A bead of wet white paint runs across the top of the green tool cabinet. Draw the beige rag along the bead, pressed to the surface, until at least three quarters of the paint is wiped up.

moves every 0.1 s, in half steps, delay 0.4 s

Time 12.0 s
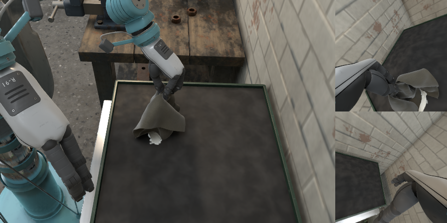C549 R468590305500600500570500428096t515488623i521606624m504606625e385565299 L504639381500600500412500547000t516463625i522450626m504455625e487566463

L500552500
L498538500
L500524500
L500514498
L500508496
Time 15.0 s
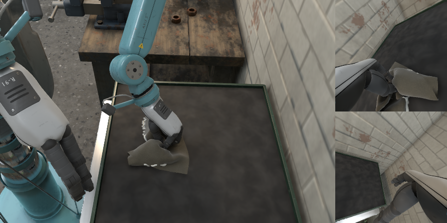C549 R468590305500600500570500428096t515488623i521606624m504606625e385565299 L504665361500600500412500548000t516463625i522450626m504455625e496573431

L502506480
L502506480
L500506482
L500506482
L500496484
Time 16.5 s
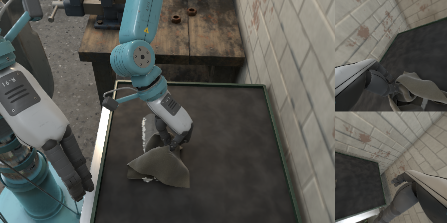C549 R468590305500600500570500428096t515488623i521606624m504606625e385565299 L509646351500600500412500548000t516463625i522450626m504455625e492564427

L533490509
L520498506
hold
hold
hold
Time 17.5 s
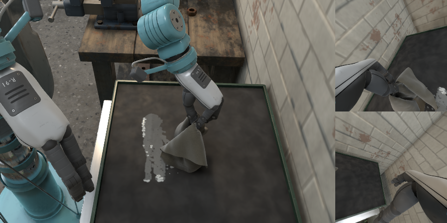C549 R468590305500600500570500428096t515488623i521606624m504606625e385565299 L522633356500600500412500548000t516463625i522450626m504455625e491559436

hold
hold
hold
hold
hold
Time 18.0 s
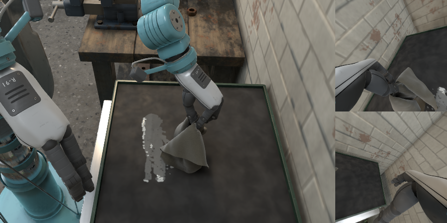C549 R468590305500600500570500428096t515488623i521606624m504606625e385565299 L522633355500600500412500548000t516463625i522450626m504455625e491559436

hold
L495500506
L482500516
L467500531
L447500549
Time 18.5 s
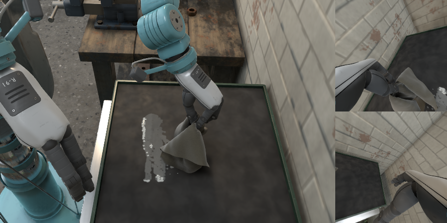C549 R468590305500600500570500428096t515488623i521606624m504606625e385565299 L522633355500600500412500548000t516463625i522450626m504455625e491559436

L434504564
L427510569
L431528566
L440554556502500500500
L458578540
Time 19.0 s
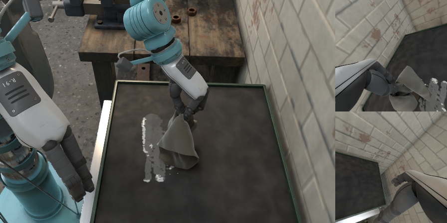C549 R468590305500600500570500428096t515488623i521606624m504606625e385565299 L514633363500600499412500548000t516463625i522450626m504455625e490559443

L476592522
L491594509
L498582504
L500564502
L500546500
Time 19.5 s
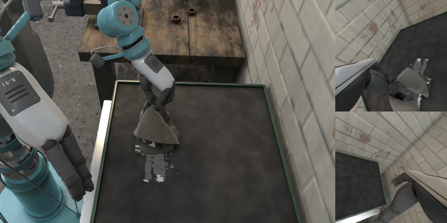C549 R468590305500600500570500428096t515488623i521606624m504606625e385565299 L499646377500600500412501548000t516463625i522450626m504455625e490565455

L500530498
L500516498
L500506496
L501502494
L503502490
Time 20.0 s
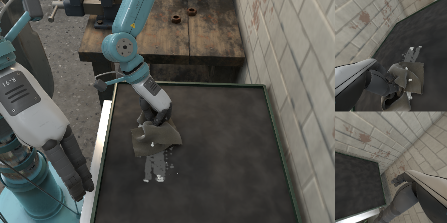C549 R468590305500600500570500428096t515488623i521606624m504606625e385565299 L498663378500600500412500548000t516463625i522450626m504455625e494573448

L505504486
L506504482
L506504480
L508504481
L508504479
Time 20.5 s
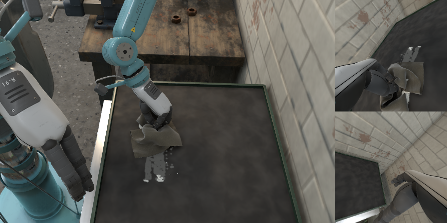C549 R468590305500600500570500428096t515488623i521606624m504606625e385565299 L498665376500600500412500548000t516463625i522450626m504455625e495574445

L508506479
L508506479
L508504479
L506506478
L506506478
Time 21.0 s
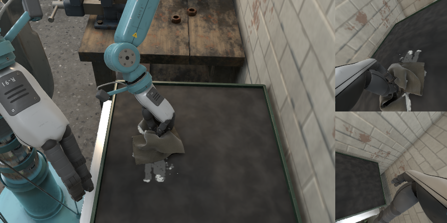C549 R468590305500600500570500428096t515488623i521606624m504606625e385565299 L500665371500600500412500548000t516463625i522450626m504455625e496573440

L508506481
L508506479
L508506479
L508506479
L506506480
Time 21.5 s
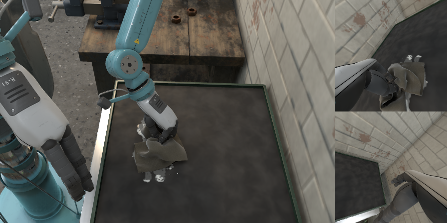C549 R468590305500600500570500428096t515488623i521606624m504606625e385565299 L502665366500600500412500548000t516463625i522450626m504455625e496573435

L506506480
L508506479
L508506479
L506506478
L506506478
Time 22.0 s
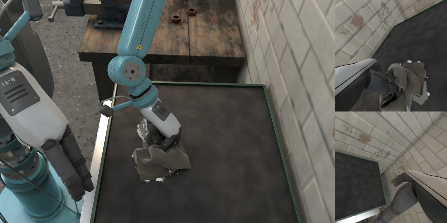C549 R468590305500600500570500428096t515488623i521606624m504606625e385565299 L504665360500600500412500548000t516463625i522450626m504455625e495572430

L508506479
L508506479
L508506481
L508506481
L508506479
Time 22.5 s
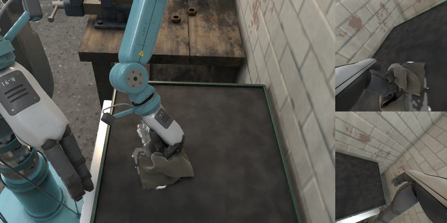C549 R468590305500600500570500428096t515488623i521606624m504606625e385565299 L505665355500600500412500548000t516463625i522450626m504455625e495572424

L506506478
L506506478
L506506478
L508506479
L508506479
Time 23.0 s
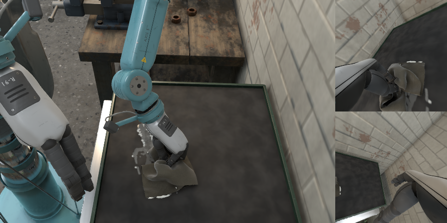C549 R468590305500600500570500428096t515488623i521606624m504606625e385565299 L507665349500600500412500548000t516463625i522450626m504455625e494573420

L508506481
L506506480
L506506482
L505506488
hold
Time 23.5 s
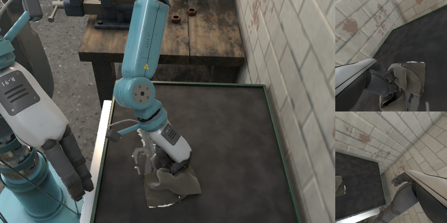C549 R468590305500600500570500428096t515488623i521606624m504606625e385565299 L509665344500600500412500548000t516463625i522450626m504455625e493573415

hold
hold
Le505514507
hold
hold
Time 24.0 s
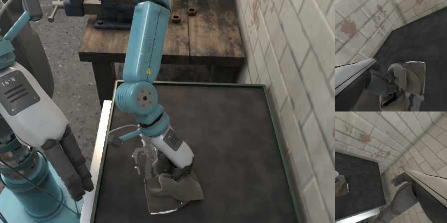C549 R468590305500600500570500428096t515488623i521606624m504606625e385565299 L510665341500600500412500548000t516463625i522450626m504455625e493575413

hold
hold
hold
hold
hold
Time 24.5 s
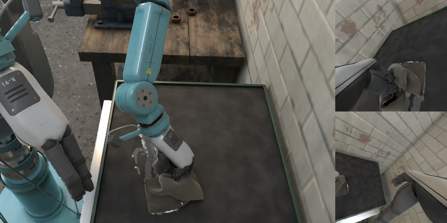C549 R468590305500600500570500428096t515488623i521606624m504606625e385565299 L510665341500600500412500548000t516463625i522450626m504455625e494577414

hold
hold
hold
hold
hold
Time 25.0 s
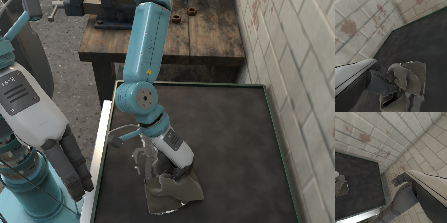C549 R468590305500600500570500428096t515488623i521606624m504606625e385565299 L510665341500600500412500548000t516463625i522450626m504455625e494577414

hold
hold
hold
hold
hold
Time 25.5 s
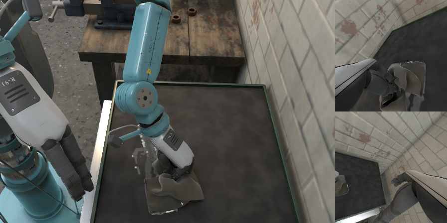C549 R468590305500600500570500428096t515488623i521606624m504606625e385565299 L510665341500600500412500548000t516463625i522450626m504455625e494577414

hold
hold
hold
hold
hold
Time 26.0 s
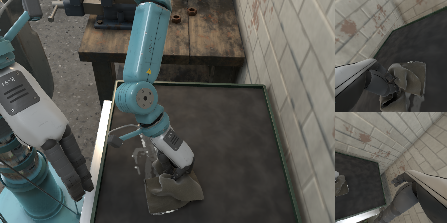C549 R468590305500600500570500428096t515488623i521606624m504606625e385565299 L510665341500600500412500548000t516463625i522450626m504455625e494577414

hold
hold
hold
hold
hold
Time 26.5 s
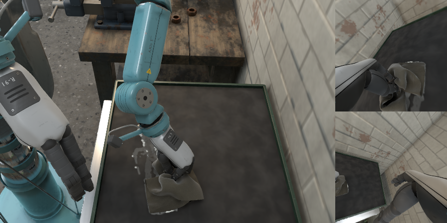C549 R468590305500600500570500428096t515488623i521606624m504606625e385565299 L510665341500600500412500548000t516463625i522450626m504455625e494577414

hold
hold
hold
hold
hold
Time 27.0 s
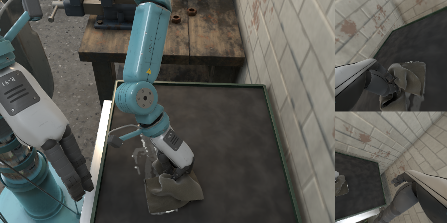C549 R468590305500600500570500428096t515488623i521606624m504606625e385565299 L510665341500600500412500548000t516463625i522450626m504455625e494577414

hold
hold
hold
hold
hold
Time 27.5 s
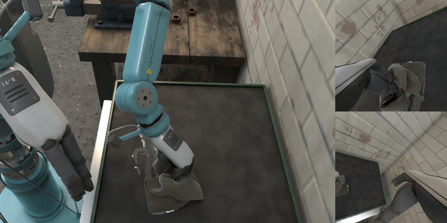C549 R468590305500600500570500428096t515488623i521606624m504606625e385565299 L510665341500600500412500548000t516463625i522450626m504455625e494577414

hold
hold
hold
hold
hold
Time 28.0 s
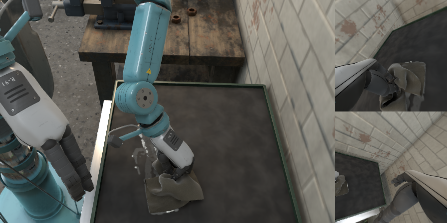C549 R468590305500600500570500428096t515488623i521606624m504606625e385565299 L510665341500600500412500548000t516463625i522450626m504455625e494577414

hold
hold
hold
hold
hold
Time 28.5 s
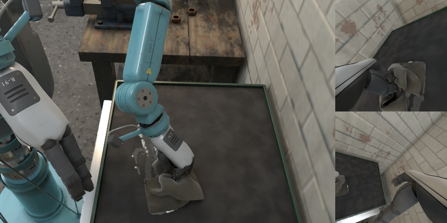C549 R468590305500600500570500428096t515488623i521606624m504606625e385565299 L510665341500600500412500548000t516463625i522450626m504455625e494577414

hold
hold
hold
hold
hold
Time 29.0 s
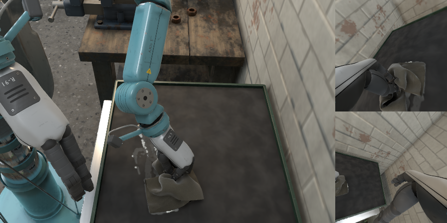C549 R468590305500600500570500428096t515488623i521606624m504606625e385565299 L510665341500600500412500548000t516463625i522450626m504455625e494577414

hold
hold
hold
hold
hold
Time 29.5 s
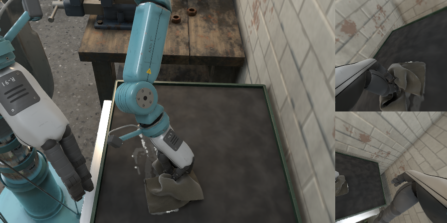C549 R468590305500600500570500428096t515488623i521606624m504606625e385565299 L510665341500600500412500548000t516463625i522450626m504455625e494577414

hold
hold
L500492500
L500474502
L502446504
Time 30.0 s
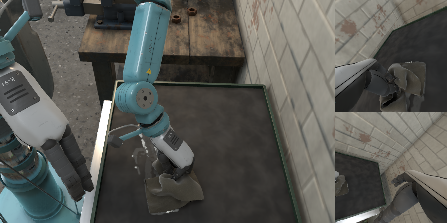C549 R468590305500600500570500428096t515488623i521606624m504606625e385565299 L510665341500600500412500548000t516463625i522450626m504455625e494577414

L501422508
L497408514500502500500
L496404522
L490410541500504500500
L482422559500508500500
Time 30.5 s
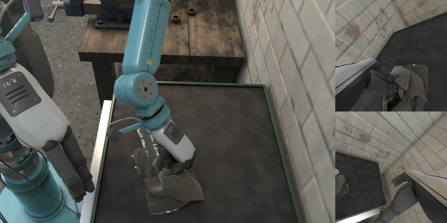C549 R468590305500600500570500428096t515488623i521606624m504606625e385565299 L510657341500600500412500548000t516463625i522450626m504455625e494573416

L476446578500508500500
L473468592502508502500
L470488598502508502500
L470502600502508500500e493538612
L468520597e492558606
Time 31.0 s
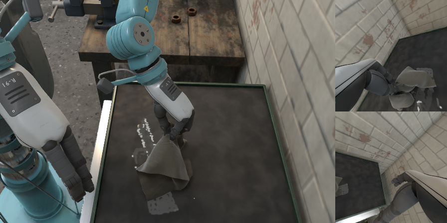C549 R468590305500600500570500428096t515488623i521606624m504606625e385565299 L507634352501600499414501551000t516463625i522450626m504455625e491561431

L471536590
L477562572
L483580551
L489592529
L495590514
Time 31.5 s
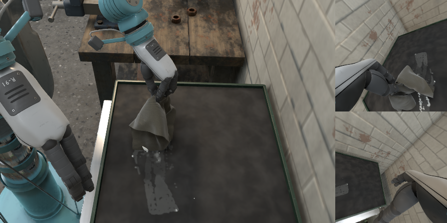C549 R468590305500600500570500428096t515488623i521606624m504606625e385565299 L499634377501600499417501556000t516463625i522450626m504455625e489567460

L500580504
L500566500
L500548500
L500534500
L500518500
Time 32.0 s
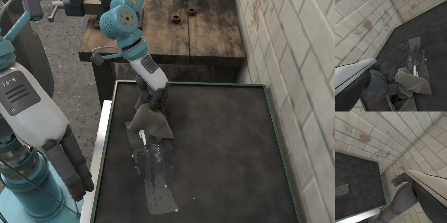C549 R468590305500600500570500428096t515488623i521606624m504606625e385565299 L496655387500600500417500556000t516463625i522450626m504455625e489581469

hold
hold
hold
hold
hold
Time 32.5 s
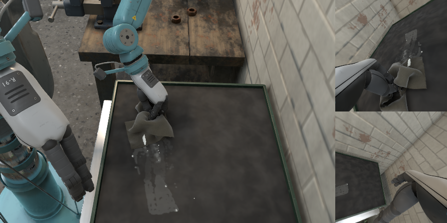C549 R468590305500600500570500428096t515488623i521606624m504606625e385565299 L496665387500600500417500556000t516463625i522450626m504455625e491582464

hold
hold
L500504498
L502504496
L503504492
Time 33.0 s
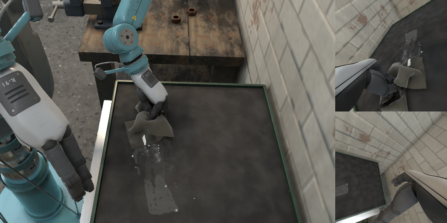C549 R468590305500600500570500428096t515488623i521606624m504606625e385565299 L496665387500600500417500556000t516463625i522450626m504455625e491582464

L503504490
L503504488
L503504486
L506504484
L506506482
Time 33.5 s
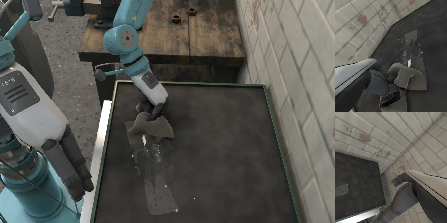C549 R468590305500600500570500428096t515488623i521606624m504606625e385565299 L496665386500600500417500556000t516463625i522450626m504455625e492582463

L506506482
L504504482
L506504482
L506506480
L506506482
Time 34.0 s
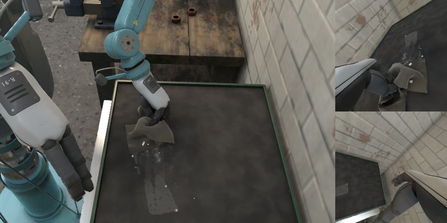C549 R468590305500600500570500428096t515488623i521606624m504606625e385565299 L497665382500600500417500556000t516463625i522450626m504455625e494580457

L506504482
L506504482
L504506482
L504506482
L506506482
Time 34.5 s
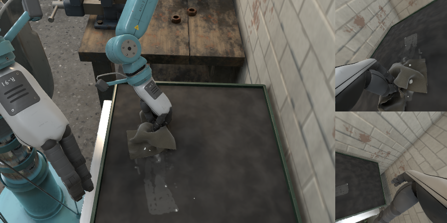C549 R468590305500600500570500428096t515488623i521606624m504606625e385565299 L499665377500600500417500556000t516463625i522450626m504455625e495578451

L506506480
L506506480
L506506482
L506506482
L506506482
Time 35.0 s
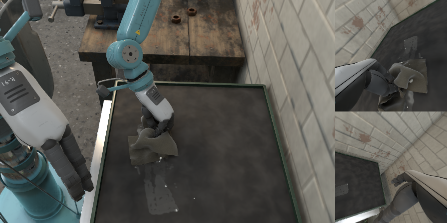C549 R468590305500600500570500428096t515488623i521606624m504606625e385565299 L500665372500600500417500556000t516463625i522450626m504455625e496577446

L506504482
L506506482
L504506482
L504506482
L506506482
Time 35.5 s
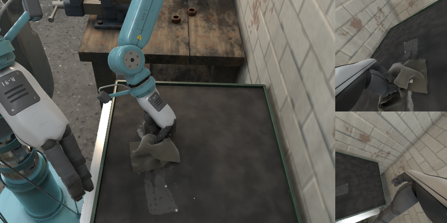C549 R468590305500600500570500428096t515488623i521606624m504606625e385565299 L501665367500600500417500556000t516463625i522450626m504455625e496576441

L506506482
L506506482
L504506482
L506504482
L506494484
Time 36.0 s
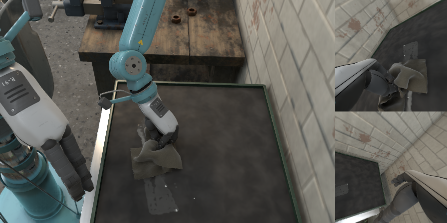C549 R468590305500600500570500428096t515488623i521606624m504606625e385565299 L502665363500600500417500556000t516463625i522450626m504455625e496576436

L507482489
L511464495
L516448504
L523436516
L532428527
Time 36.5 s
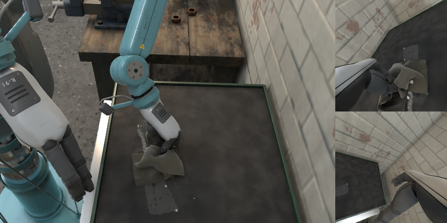C549 R468590305500600500570500428096t515488623i521606624m504606625e385565299 L503664359500600500417500556000t516463625i522450626m504455625e496575432

L541422538
L550424547
L557432554
L562444560
L562462560
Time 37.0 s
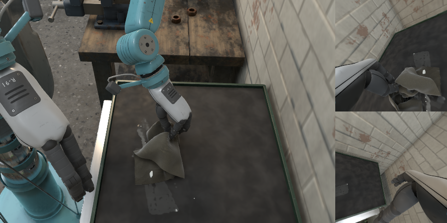C549 R468590305500600500570500428096t515488623i521606624m504606625e385565299 L510649362500600500417500556000t516463625i522450626m504455625e494568440

L559476556
L548490545
L533496531
L517500516
L506500505
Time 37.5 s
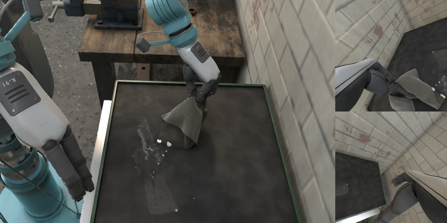C549 R468590305500600500570500428096t515488623i521606624m504606625e385565299 L525634377500600500417500556000t516463625i522450626m504455625e489567460

hold
hold
hold
hold
hold
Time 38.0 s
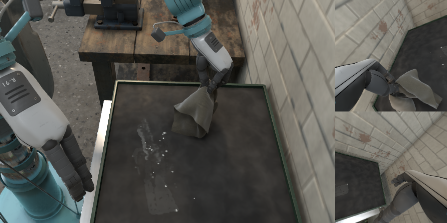C549 R468590305500600500570500428096t515488623i521606624m504606625e385565299 L531633383500600500417500556000t516463625i522450626m504455625e488571465

hold
hold
hold
hold
hold
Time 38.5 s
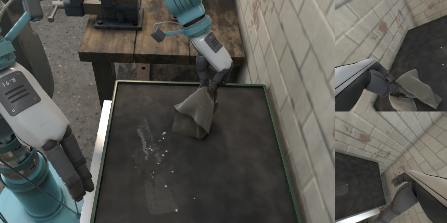C549 R468590305500600500570500428096t515488623i521606624m504606625e385565299 L531633383500600500417500556000t516463625i522450626m504455625e488571465

hold
hold
L500514500
L500528500
L500548500
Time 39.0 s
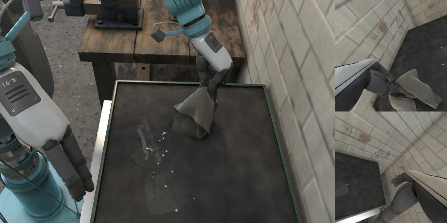C549 R468590305500600500570500428096t515488623i521606624m504606625e385565299 L531633383500600500417500556000t516463625i522450626m504455625e488571465

L500564500
L500574500
L500574500
L500566500
L500556500
